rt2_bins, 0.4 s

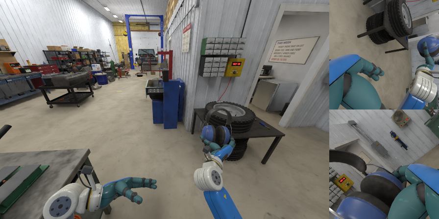R 567 -252 1178, 100 0 0, 0 -100 0, 96, tips 15 -22 117, 21 114 116, 4 113 120. L 341 57 1151, -23 -97 12, -72 25 64, 96, tips 15 12 123, 21 -106 124, 4 -106 125. Base. Head 0 27. Camera 144 0 1545, 89 0 -45, 0 -100 0

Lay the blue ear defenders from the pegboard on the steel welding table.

0 128 128 128 128 128 128 0 128 128 128 128 128 128 128 128 128 128 128 128 128 128 128 0 128 128 128 128 128 128 128 128 128 235 127 131 128 128
